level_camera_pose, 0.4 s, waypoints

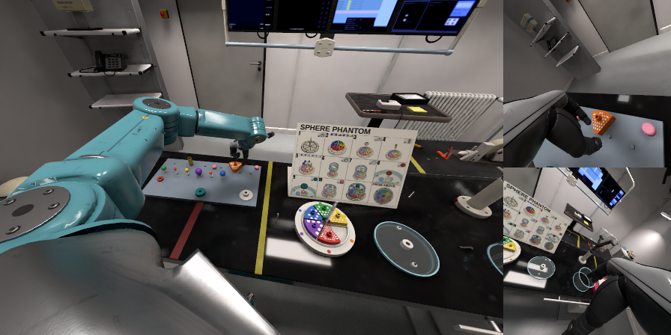R 473 138 -69, 0 100 0, 63 0 77, 96, tips 15 -12 123, 21 106 124, 4 106 125. L -52 471 570, 0 100 -1, 72 0 -69, 16, tips 16 -25 125, 15 -69 126, 6 -43 74. Base. Head 39 42. Camera 565, 0 67 74, 100 0 0
R618534233500600500563500577096t500500500i500500500m500500500 L487618393500600499572500431016t500500500i500500500m500500500 B500500500 E500500

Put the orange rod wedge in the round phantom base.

L479618398500600500589500454016i500500501
